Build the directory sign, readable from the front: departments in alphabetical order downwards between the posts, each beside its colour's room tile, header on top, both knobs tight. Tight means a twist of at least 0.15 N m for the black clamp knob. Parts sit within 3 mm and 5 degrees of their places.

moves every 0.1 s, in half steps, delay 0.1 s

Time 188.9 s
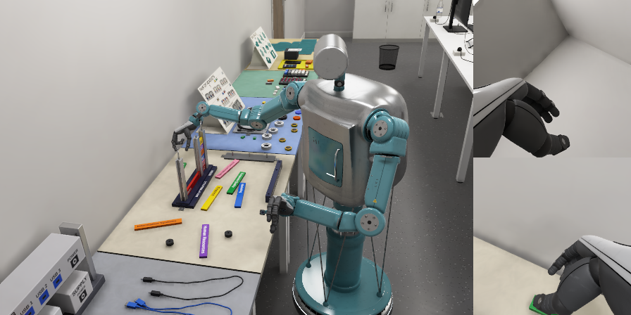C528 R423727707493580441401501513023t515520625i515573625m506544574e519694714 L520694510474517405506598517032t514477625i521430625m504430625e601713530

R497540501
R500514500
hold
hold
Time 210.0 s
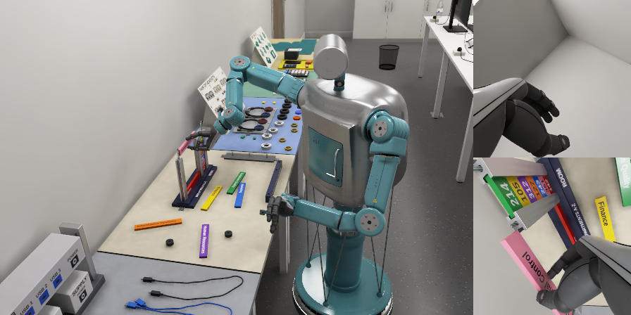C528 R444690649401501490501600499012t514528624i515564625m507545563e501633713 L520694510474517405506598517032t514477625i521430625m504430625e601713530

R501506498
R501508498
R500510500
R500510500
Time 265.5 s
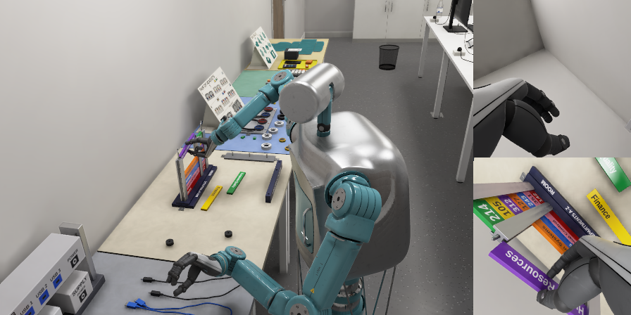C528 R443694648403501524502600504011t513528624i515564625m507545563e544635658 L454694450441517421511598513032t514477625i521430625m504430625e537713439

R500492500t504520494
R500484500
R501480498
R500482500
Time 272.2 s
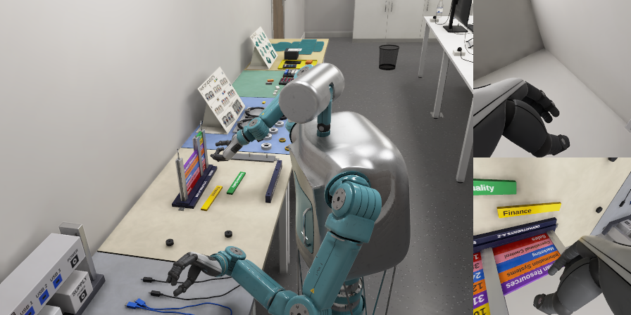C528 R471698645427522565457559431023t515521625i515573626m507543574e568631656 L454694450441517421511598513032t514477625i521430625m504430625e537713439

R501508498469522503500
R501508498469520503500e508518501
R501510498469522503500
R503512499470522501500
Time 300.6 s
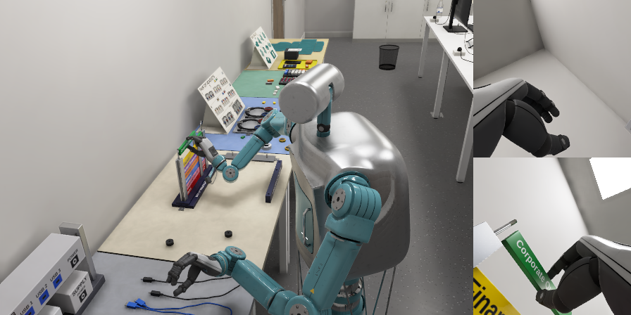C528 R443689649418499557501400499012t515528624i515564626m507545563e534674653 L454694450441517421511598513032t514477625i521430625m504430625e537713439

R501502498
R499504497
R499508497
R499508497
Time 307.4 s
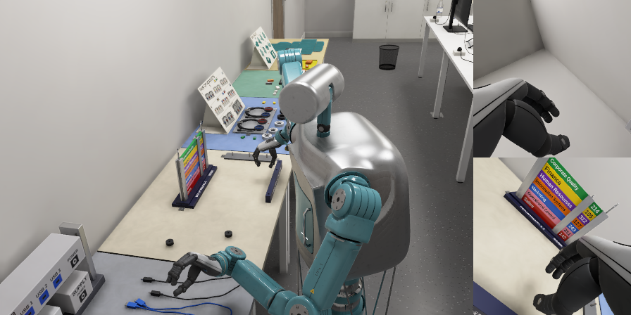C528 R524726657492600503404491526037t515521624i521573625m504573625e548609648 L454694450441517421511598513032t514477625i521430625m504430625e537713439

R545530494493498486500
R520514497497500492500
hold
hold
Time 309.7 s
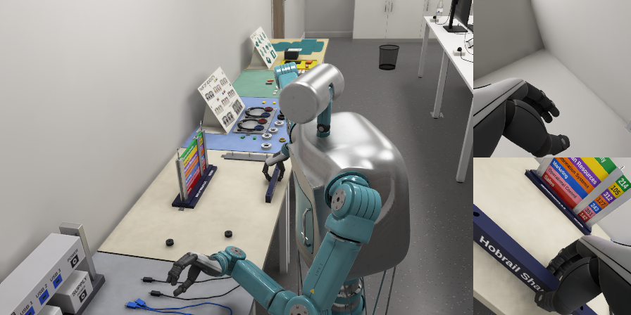C528 R532742656500600500403500524026t516525624i521566625m504567625e546625655 L454694450441517421511598513032t514477625i521430625m504430625e537713439

Rt500503500i500495500m500496500
Rt500503500i500495500m500496500
Rt500499500i500499500m500495500
Rt500501500i500499500m499500500
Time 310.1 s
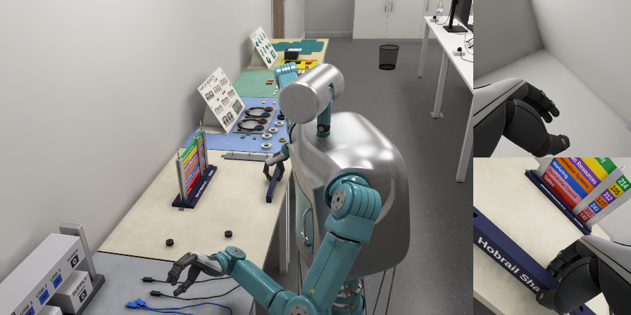C528 R532742656500600500403500524019t515528624i521562626m504562625e546625655 L454694450441517421511598513032t514477625i521430625m504430625e537713439

Rt501511498i499493498m500498499
Rt502521494i499487496m500496498
Rt503526491i499484494m501493497
Ri499484493m500492496
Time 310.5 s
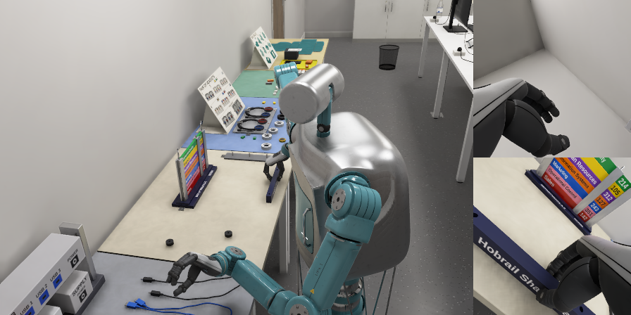C528 R532742656500600500403500524017t515529624i521561626m504562625e546625655 L454694450441517421511598513032t514477625i521430625m504430625e537713439

Rt503525491i499482493m500490496
R500492500
R499480502m501491497
R499464502
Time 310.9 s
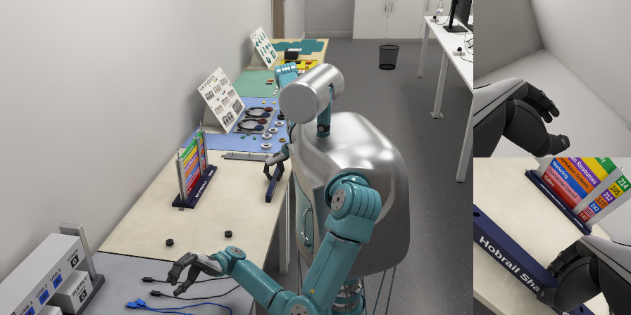C528 R532742656500600500403500524016t515530624i520560625m504561625e546624655 L454694450441517421511598513032t514477625i521430625m504430625e537713439

R500452500
R490444498
R472442500
R450440502
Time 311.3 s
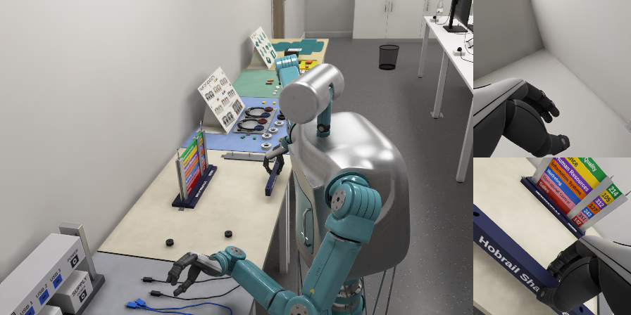C528 R531733656500600500403500524016t515530624i520560625m505561625e547615651 L454694450441517421511598513032t514477625i521430625m504430625e537713439

R428440502
R416440501
R411438502
R409438503499500502500
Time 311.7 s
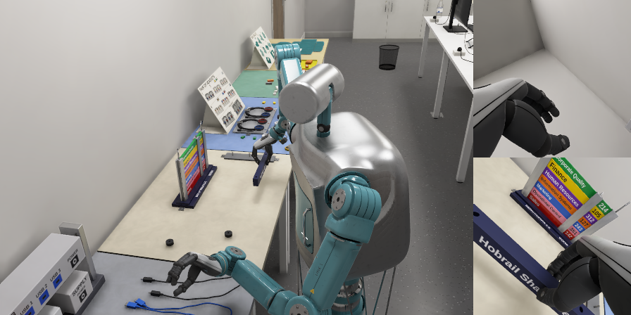C528 R517720657500600500403500524016t515530624i520560625m505561625e546602643 L454694450441517421511598513032t514477625i521430625m504430625e537713439

R409438503
R411438502
R411438502e522484487
R411440503e548506510
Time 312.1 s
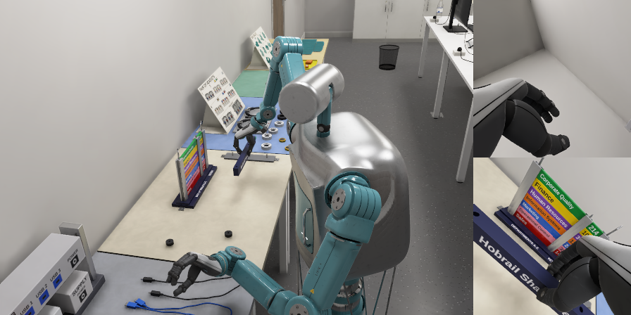C528 R498707657500600500403500524016t515530624i520560625m505561625e545594636 L454694450441517421511598513032t514477625i521430625m504430625e537713439

R410440505
R410438505500502500500
R411438503t502525491
R411438502
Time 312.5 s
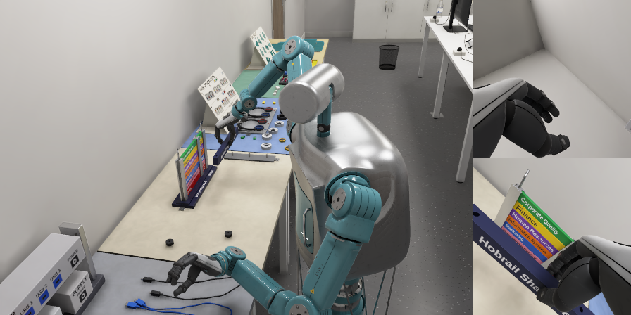C528 R479694658500600500403500525016t515530624i520560625m505561625e556599641 L454694450441517421511598513032t514477625i521430625m504430625e537713439

R411440503
R412440504e454520514
R412440504499500502500e445516508
R418446502
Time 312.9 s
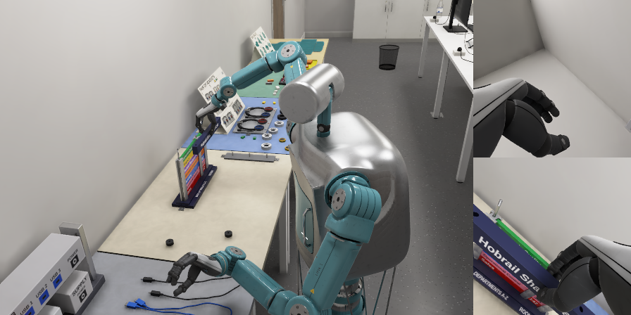C528 R460681658501600500403501525016t515530624i520560625m505561625e549605645 L454694450441517421511598513032t514477625i521430625m504430625e537713439

R426456501
R447478503
R474502500
R494512500
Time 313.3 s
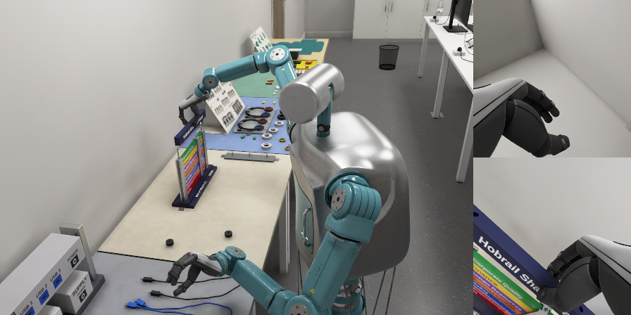C528 R445672659500600499403501525016t515530624i520560625m505561625e538608646 L454694450441518421511598513032t514477625i521430625m504430625e537713439

hold
hold
hold
R500502500
R500506500
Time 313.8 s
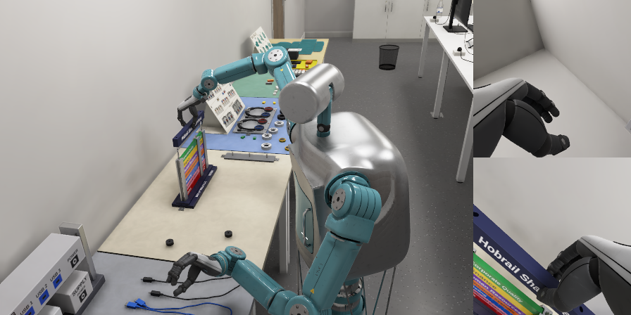C528 R444673659500600499403500525016t515530624i520560625m505561625e537609646 L454694450441517421511598513032t514477625i521430625m504430625e537713439

R498510499503498499500
R496510499
R498508499
R500508500
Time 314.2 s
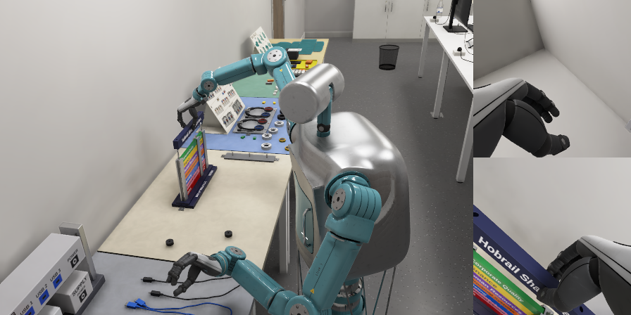C528 R443675658500600501403500524016t515530624i520560625m505561625e537609646 L454694450441517421511598513032t514477625i521430625m504430625e537713439

R500508500
R500508500
R500508500
R500510500
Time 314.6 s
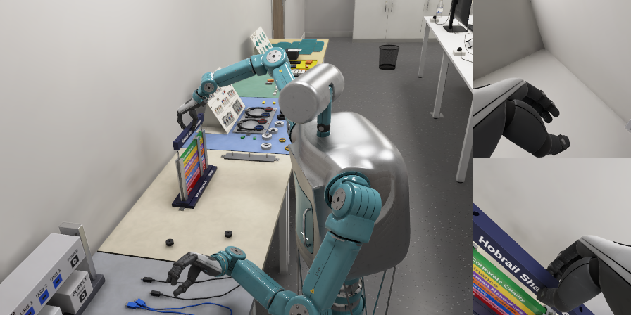C528 R443677658500600501403500524016t515530624i520560625m505561625e536610647 L454694450441517421511598513032t514477625i521430625m504430625e537713439

R500510500
R500510500
R500506500
hold
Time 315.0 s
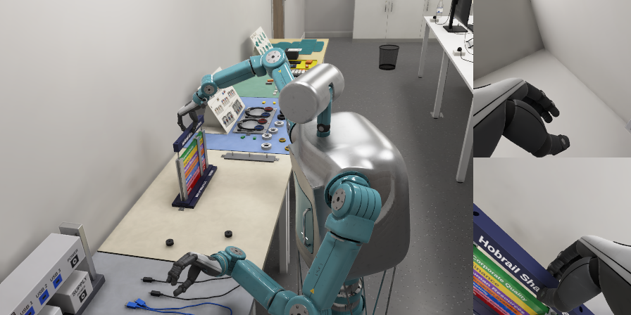C528 R443679659500600501403500524016t515530624i520560625m505561625e536610647 L454694450441517421511598513032t514477625i521430625m504430625e537713439

hold
R500504500
R500508500
R500514500
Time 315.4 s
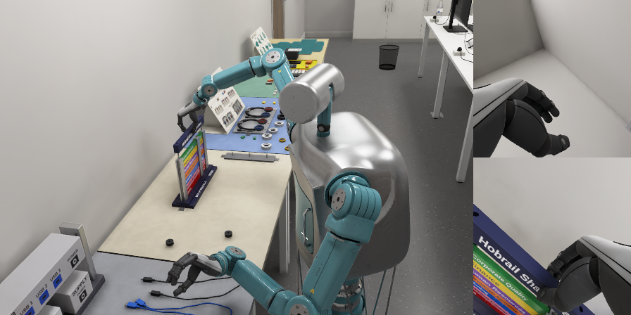C528 R443680659500600501403500524016t515530624i520560625m505561625e536610647 L454694450441517421511598513032t514477625i521430625m504430625e537713439

R501516498
R501516498
R500516500e493498497
R500518500t501525491i500483494m500491496
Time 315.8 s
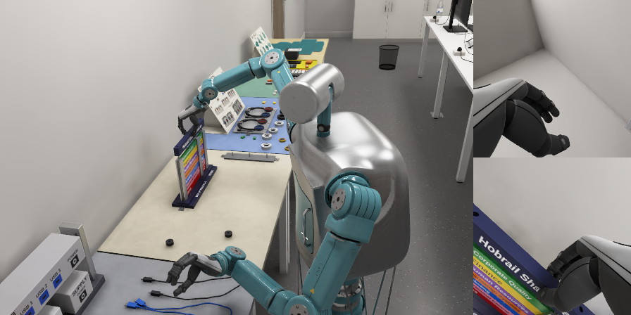C528 R443683658500600501403500524016t515530624i520560625m505561625e535611647 L454694450441517421511598513032t514477625i521430625m504430625e537713439

R500516500
R502516501
R502516501
R500514500
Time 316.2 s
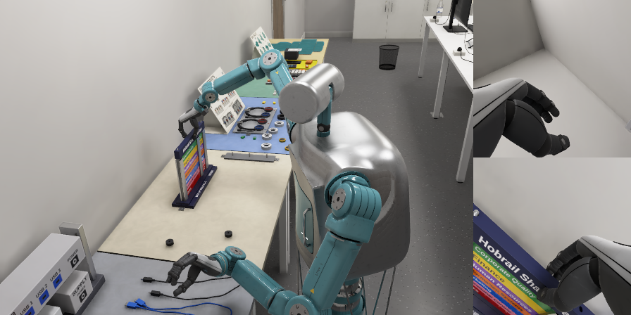C528 R443687658500600501403500524016t515530624i521560626m504561625e533611647 L454694450441517421511598513032t514477625i521430625m504430625e537713439

R500512500
hold
hold
hold
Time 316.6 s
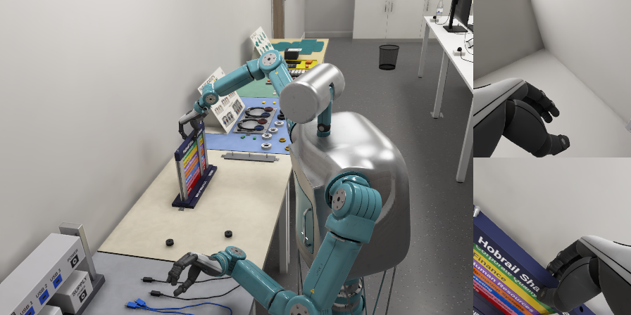C528 R443688658500600501403500525015t515530624i521560626m504561625e533612647 L454694450441517421511598513032t514477625i521430625m504430625e537713439

hold
Rt500513496i499492497m500495498
R500502500t500499500i500499500m500499500
Ri500501500m500501500
R502500501t500499500i500502500m500502500
R502490501t500499500i500502500m500503500
R500478500t500498500i500503500m500503500
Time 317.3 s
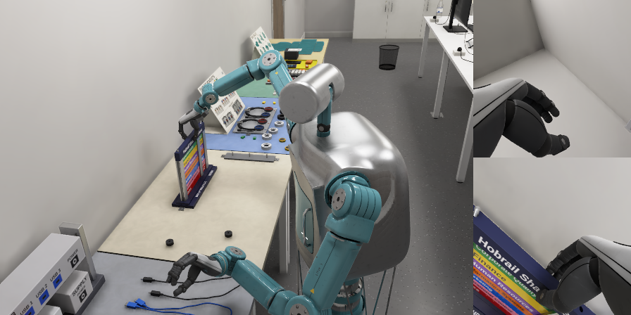C528 R443688658500600501403500524020t515527624i521563626m504563626e533612647 L454694450441517421511598513032t514477625i521430625m504430625e537713439

R500462500t500493500i500510500m500509500
R500456500t500493500i500510500m500509500
R500458500t500495500
R500468500
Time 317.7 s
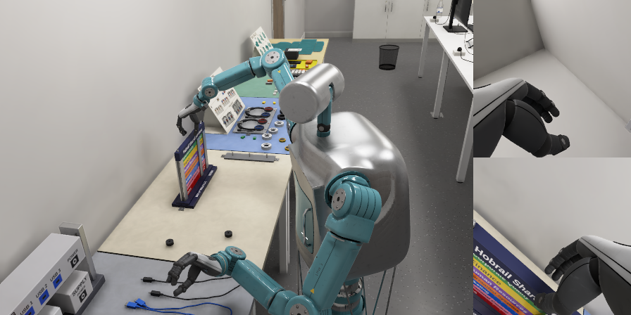C528 R443681659500600501403500524035t515521624i521572626m504572626e535611647 L454694450441517421511598513032t514477625i521430625m504430625e537713439

R500482500
hold
R500500500t501500500
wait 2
Rt500497501i499505501m500496498
Rt500487502i498515501m500483487
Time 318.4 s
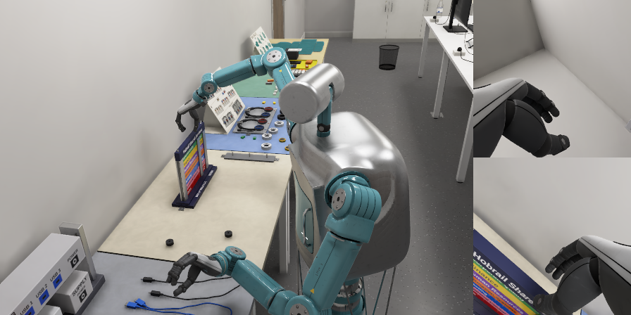C528 R443677658500600501403500524038t515520624i521574626m504573625e536610647 L454694450441517421511598513032t514477625i521430625m504430625e537713439

Rt500476500i496525499m501473469
Rt500473498i495525497m502476460
Rt500480497i496517497m502488467
Rm501497483
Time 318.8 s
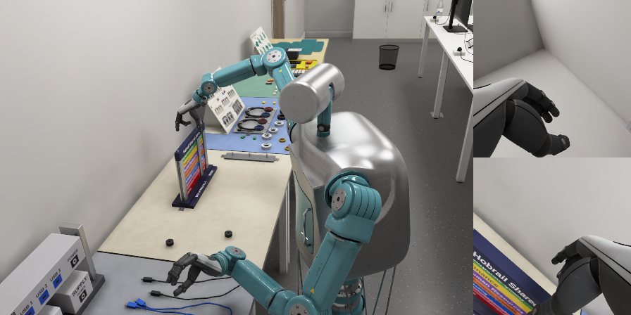C528 R443677658500600501403500524064t515494625i517601625m505544588e536610647 L454694450441517421511598513032t514477625i521430625m504430625e537713439

Rm500499493
Rm500501495
R503500499500498500500t500502501i500497501
R513500494500490500500t500508501i500492501m500501498
